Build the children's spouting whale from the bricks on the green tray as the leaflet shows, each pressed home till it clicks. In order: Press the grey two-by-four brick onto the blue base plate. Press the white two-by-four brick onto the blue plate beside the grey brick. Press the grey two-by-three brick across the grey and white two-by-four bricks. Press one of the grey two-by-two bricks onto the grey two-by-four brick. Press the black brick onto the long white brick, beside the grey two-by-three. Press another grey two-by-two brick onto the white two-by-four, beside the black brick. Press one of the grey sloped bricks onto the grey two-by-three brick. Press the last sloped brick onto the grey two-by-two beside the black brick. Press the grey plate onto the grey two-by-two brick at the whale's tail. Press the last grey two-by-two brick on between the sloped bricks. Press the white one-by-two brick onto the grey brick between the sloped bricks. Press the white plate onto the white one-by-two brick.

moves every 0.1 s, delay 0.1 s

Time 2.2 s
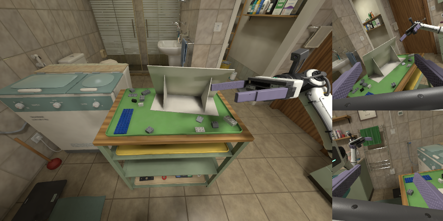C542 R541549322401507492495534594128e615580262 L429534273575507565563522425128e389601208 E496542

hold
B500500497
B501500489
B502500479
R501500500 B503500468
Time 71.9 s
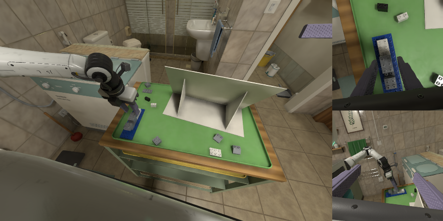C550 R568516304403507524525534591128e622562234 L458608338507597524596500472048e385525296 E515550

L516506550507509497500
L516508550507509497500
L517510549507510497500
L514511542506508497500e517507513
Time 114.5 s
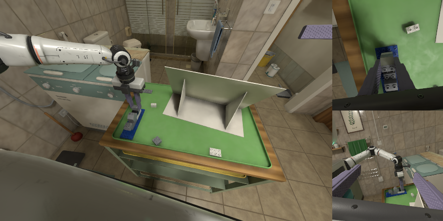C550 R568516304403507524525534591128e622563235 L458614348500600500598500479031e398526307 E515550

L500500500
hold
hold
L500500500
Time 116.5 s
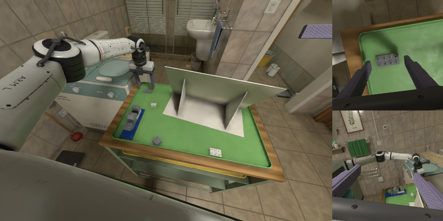C550 R568516304403507524525534591128e622562234 L468618396504599515598499479080e434539319 E515550

L500501503
hold
hold
L499510500
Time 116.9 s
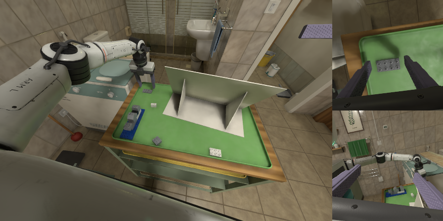C550 R568516304403507524525534591128e622562234 L468619397504599517598499479080e435539319 E515550

L500518500501500501500
L500518500
L500511501
L500506500
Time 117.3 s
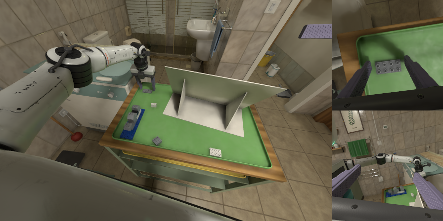C550 R568516304403507524525534591128e622562234 L468624397503598517598500479080e436542319 E515550

hold
hold
L500499500500500500460
L500499500500500500460
L500500500500500500460
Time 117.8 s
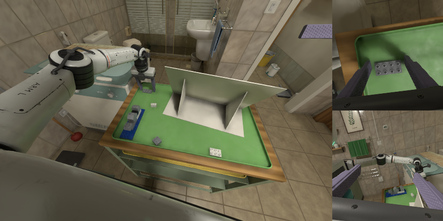C550 R568516304403507524525534591128e622562234 L468626397503598517598500479080e436543319 E515550

hold
L500500500500500500460
L500500500500500500490
L500499500500500500490
L499492496499499500490
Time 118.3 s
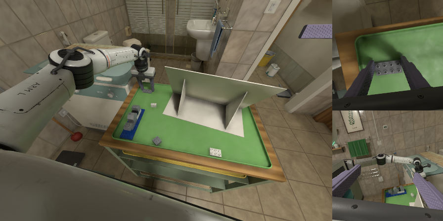C550 R568516304403507524525534591128e622562234 L468626397503598517598500479063e436543319 E515550

L497484490499497500500
L494476478499494500500
L492472466498491500500
L491471459497491500500
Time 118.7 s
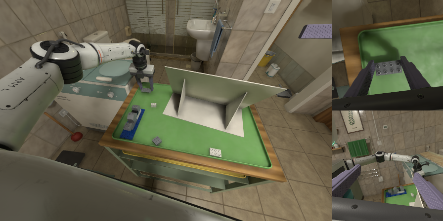C550 R568516304403507524525534591128e622562234 L466618391502599517599500486063e423533317 E515550

L491474457497492500500
L491478456497494500500
L490481455497495500500e469480484
L490484453
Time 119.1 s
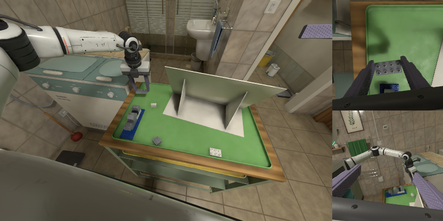C550 R568516304403507524525534591128e622563234 L463608375501599515600500496063e410525313 E515550

L491487452498498500500
L491491452499500500500
L491495452499502500500
L491499451500504500500
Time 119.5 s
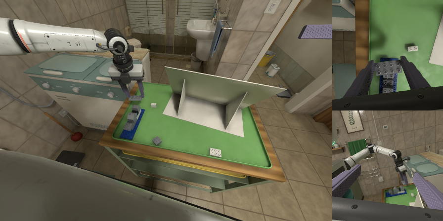C550 R568516304403507524525534591128e622563234 L458602354500599514600500498063e396520304 E515550

L491503452500506500500e476502480
L492508453501507500500e479504481
L493513455501508500500
L494516462501507500500
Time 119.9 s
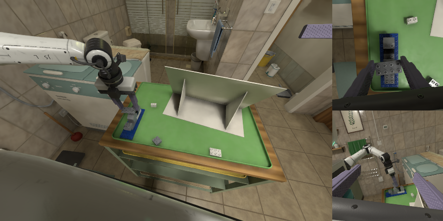C550 R568516304403507524525534591128e622562235 L454603333502599516600500490063e385521295 E515550

L495517471500506500500
L497516481500505500500
L499513490500504500500
L500507495
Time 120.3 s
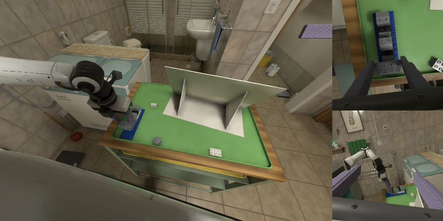C550 R568516304403507524525534591128e622562235 L452611320504598517598500480063e379526290 E515550

hold
L500500500
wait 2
L500502500
L500505500
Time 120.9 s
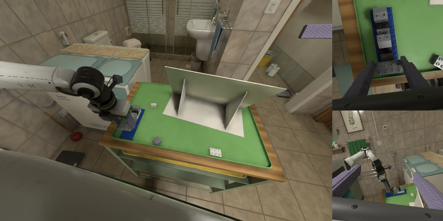C550 R568516304403507524525534591128e622562234 L452612319504598517598500479063e379527290 E515550

L499505501
L499504501e499507500
L500502500
hold
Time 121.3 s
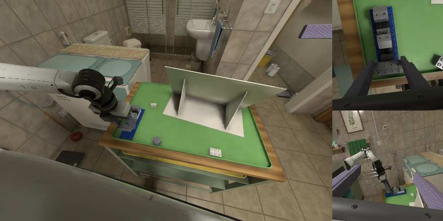C550 R568516304403507524525534591128e622563234 L452614319504598517598500479063e378529291 E515550

hold
L500503500
L500505500
L500506500
L500506500
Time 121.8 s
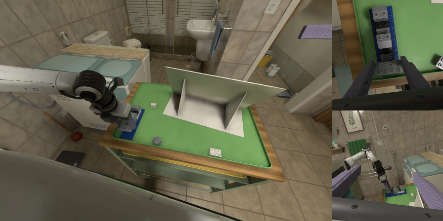C550 R568516304403507524525534591128e622563234 L452614319504598517598500479063e379529291 E515550

hold
hold
L500503500
L500501500500500500513
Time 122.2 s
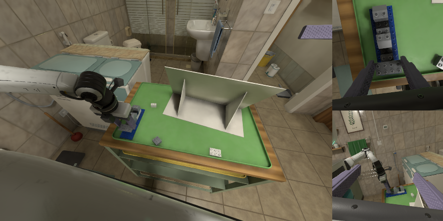C550 R568516304403507524525534591128e622563235 L452615319504598518598500479063e379529291 E515550

hold
hold
hold
L500498500500500500472
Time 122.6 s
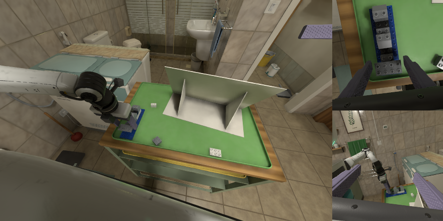C550 R568516304403507524525534591128e622563234 L452615319504598518598500479076e379529291 E515550

L500491499500501500500
L503483498500503500500
L516481492501509500500
L528484486501514500500
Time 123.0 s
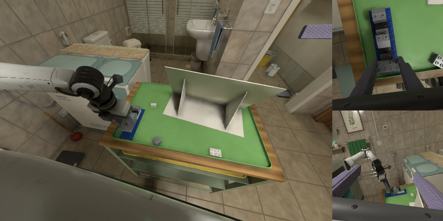C550 R568516304403507524525534591128e623563234 L453610318504598518597500476048e378528290 E515550

L533490484500516500500
L534496485500516500500e526487522
L534502486500517499500e528489521
L534504487500517499500
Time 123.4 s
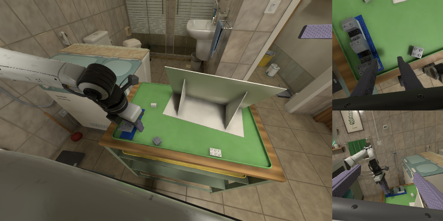C550 R568516304403507524525534591128e622562234 L467606311508598517588501453048e387523298 E515550

L534507488499516500500
L533510488499516500500
L529513490499514500500
L523514492500511500500
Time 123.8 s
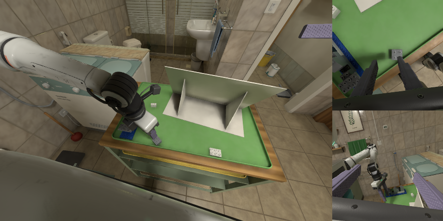C550 R568516304403507524525534591128e622562234 L482610306512598514574501433048e401521308 E515550

L514513495500508500500
L508511498499506499500e508504504
L503507499
L500503500500501500500
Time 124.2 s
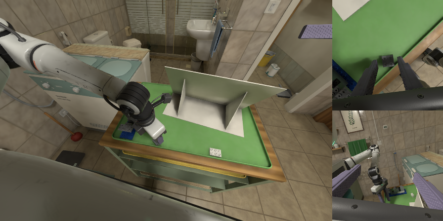C550 R568516304403507524525534591128e622563234 L488615304513599511566500425048e410524312 E515550

hold
L500500500
L500501500
L500509500
L500517500
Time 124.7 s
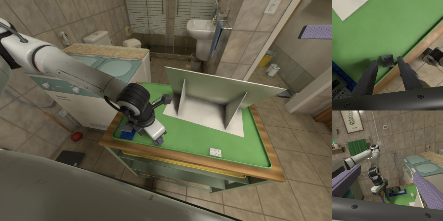C550 R568516304403507524525534591128e622563234 L487616304513598512566500425048e410524312 E515550

L500517500
L500511500
L500505500
hold
